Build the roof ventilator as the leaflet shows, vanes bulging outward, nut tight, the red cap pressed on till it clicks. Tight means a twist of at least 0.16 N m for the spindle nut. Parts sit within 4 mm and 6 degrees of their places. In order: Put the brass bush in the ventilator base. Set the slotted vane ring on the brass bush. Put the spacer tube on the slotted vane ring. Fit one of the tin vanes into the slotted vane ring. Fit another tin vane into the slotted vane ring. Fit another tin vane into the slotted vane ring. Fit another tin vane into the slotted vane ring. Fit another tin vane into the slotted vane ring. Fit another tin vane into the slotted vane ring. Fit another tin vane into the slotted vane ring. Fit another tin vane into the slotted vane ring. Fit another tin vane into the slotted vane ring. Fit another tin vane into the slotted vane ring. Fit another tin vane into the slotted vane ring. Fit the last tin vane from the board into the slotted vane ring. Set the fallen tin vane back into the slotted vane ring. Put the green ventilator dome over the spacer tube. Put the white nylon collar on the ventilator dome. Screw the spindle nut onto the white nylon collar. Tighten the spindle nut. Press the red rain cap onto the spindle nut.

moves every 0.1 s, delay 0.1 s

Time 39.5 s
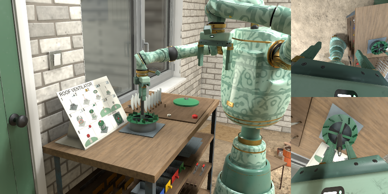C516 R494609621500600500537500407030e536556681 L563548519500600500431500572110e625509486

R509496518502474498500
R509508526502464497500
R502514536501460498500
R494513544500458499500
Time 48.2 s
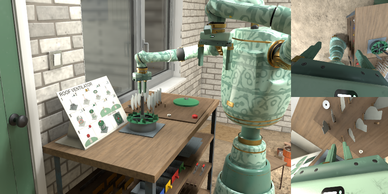C516 R492619683500600500586500550022e556563718 L563548519500600500431500572110e625509486

R509500505
R516501509500499500500
R522504512
R522507512500500500500
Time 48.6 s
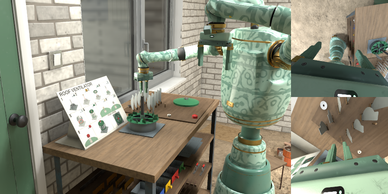C516 R497620685500600500586500551022e560562723 L563548519500600500431500572110e625509486

R517512510
R510517506
R505519503
R502517501
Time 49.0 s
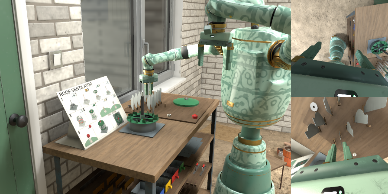C516 R503624689500600500586500551022e564561727 L563548519500600500431500572110e625509486

R500511500
R500507500500500500478
hold
R501501500
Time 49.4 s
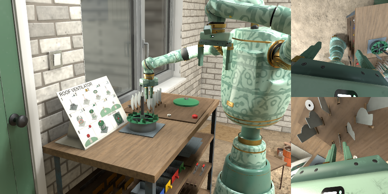C516 R503630689500600500586500551020e564563726 L563548519500600500431500572110e625509486

hold
R500499500
R500492500
R500483499
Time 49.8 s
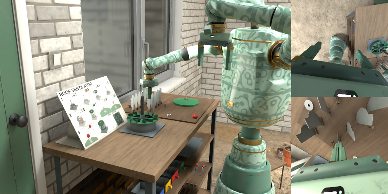C516 R503630689500600500586500551001e564563726 L563548519500600500431500572110e625509486

R500476496
R500475489500502500500
R499479472500505500500
R498483453499508500500
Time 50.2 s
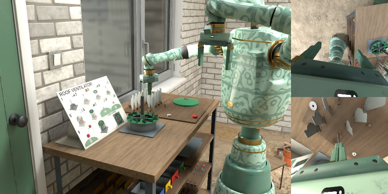C516 R503621686500600500587500549001e562561725 L563548519500600500431500572110e625509486

R497482442500510500500
R497479437500511500500
R498478436500511500500
R498480437500511500500
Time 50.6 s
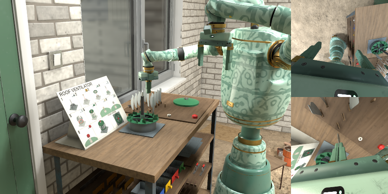C516 R502614665500600500593500538001e554563716 L563548519500600500431500572110e625509486

R498482444500510500500
R498486454500508501500
R500498471499505501500
R500509487499503500500
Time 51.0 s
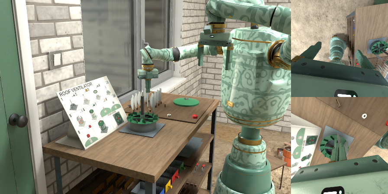C516 R501606642500600501597500524001e543561700 L563548519500600500431500572110e625509486

R501510496
hold
hold
hold
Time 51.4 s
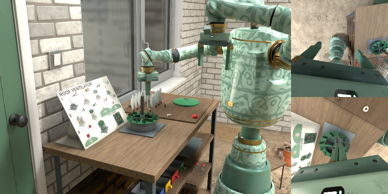C516 R501609638500600500598500522001e542563697 L563548519500600500431500572110e625509486

R500500500
R500502500
R501504500
R501505500
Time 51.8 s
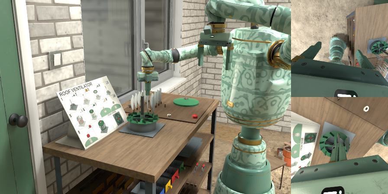C516 R501610638500600500598500522001e542563697 L563548519500600500431500572110e625509486

R501506500
R501506500
R500506501
R500505500
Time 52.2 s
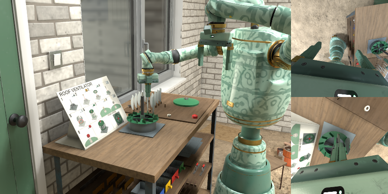C516 R501612638500600500598500522001e543564697 L563548519500600500431500572110e625509486

R501505500
R501505500
R501505500
R500503500
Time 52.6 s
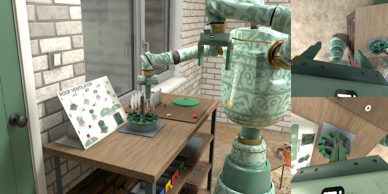C516 R501615638500600500598500522001e543566697 L563548519500600500431500572110e625509486

hold
hold
hold
R501500500500500500521
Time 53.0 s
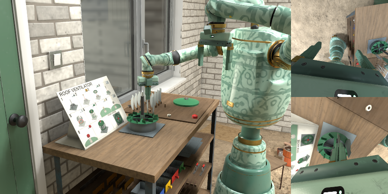C516 R501616638500600500598500522001e543566697 L563548519500600500431500572110e625509486

R501498500
R501489500
R500479501
R499475505500499501500
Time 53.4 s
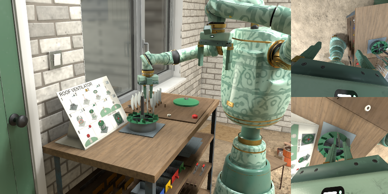C516 R501611638500600500598500522022e542564697 L563548519500600500431500572110e625509486

R497477512501498501500
R493489529501495500500
R489502545501493499500
R484510556501491500500
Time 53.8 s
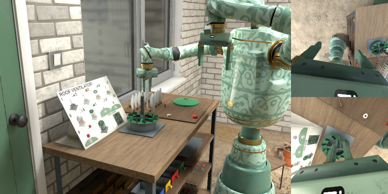C516 R498607649500600501596500528022e545561704 L563548519500600500431500572110e625509486

R481512560500490500500
R480514560500490500500
R480515559500491500500
R481515558500491500500
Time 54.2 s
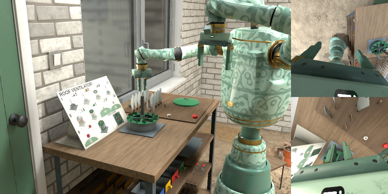C516 R490612673500600500591500541022e551562713 L563548519500600500431500572110e626509486

R482514555500491500500
R485513541500493500500
R489511525500496501500
R494507510
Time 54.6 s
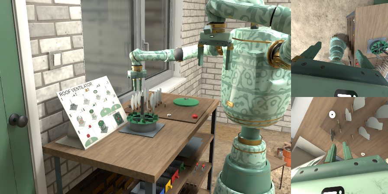C516 R483618691500600500587500550022e552563714 L563548519500600500431500572110e626509486

hold
hold
hold
hold
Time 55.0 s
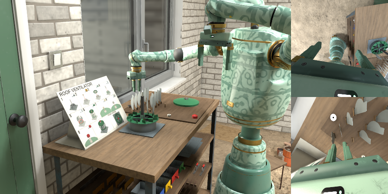C516 R483619692499600500587500550022e552564714 L563548519500600500431500572110e625509486

hold
hold
R499499499
hold
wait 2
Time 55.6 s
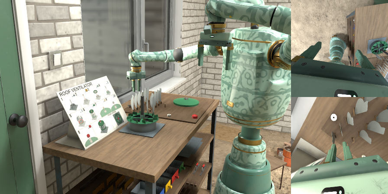C516 R482619691499600500587500550022e552564713 L563548519500600500431500572110e625509486

R492503496
R485507491
R484514490
R489519494500500500500
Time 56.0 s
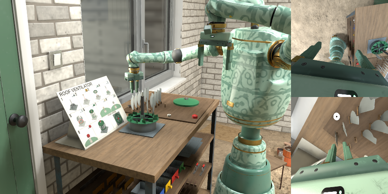C516 R478621689500600500587500550022e549565709 L563548519500600500431500572110e626509486

R495520498
R499518500
R500513500
R500509499500500500478
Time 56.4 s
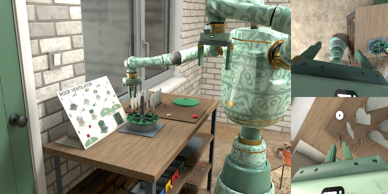C516 R476629688500600500587500550022e547568703 L563548519500600500431500572110e625509486

hold
hold
hold
R500499500
R500492500
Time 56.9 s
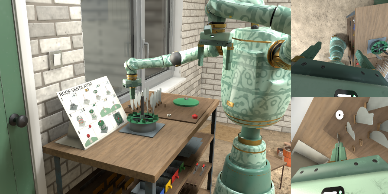C516 R476630688500600500587500550001e547569703 L563548519500600500431500572110e625509486

R500483500
R501476496500500501500
R503474490500499501500
R508478473500496500500
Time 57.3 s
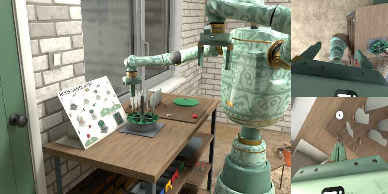C516 R476625687500600500587500550001e547567704 L563548519500600500431500572110e625509486

R514482455500494500500
R517481443500493500500
R518478439500493499500
R519478438499493499500
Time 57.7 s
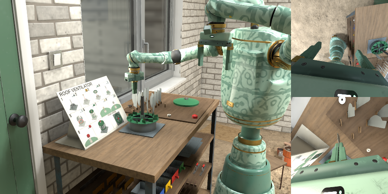C516 R482615668499600500582501557001e545565703 L563548519500600500431500572110e625509486

R519480439499492499500
R517482446500493500500
R513485455500494500500
R509497471
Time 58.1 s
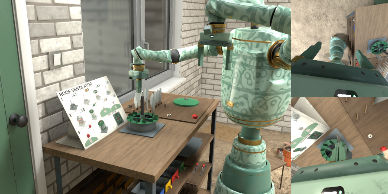C516 R489607645499600500576500565001e541563694 L563548519500600500431500572110e625509486

R505509485
R502510495
R501504499500499500500
hold
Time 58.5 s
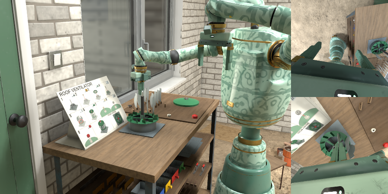C516 R491609639500600500575500567001e540564691 L563548519500600500431500572110e625509486

hold
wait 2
R500499501
R500499501
hold
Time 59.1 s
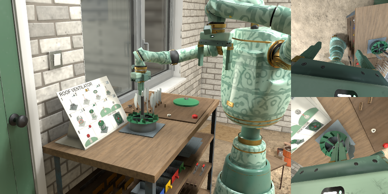C516 R491609639500600500574500567001e540564692 L563548519500600500431500572110e625509486

R501500501
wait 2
R500500500
R501502501
R501504501500501500500
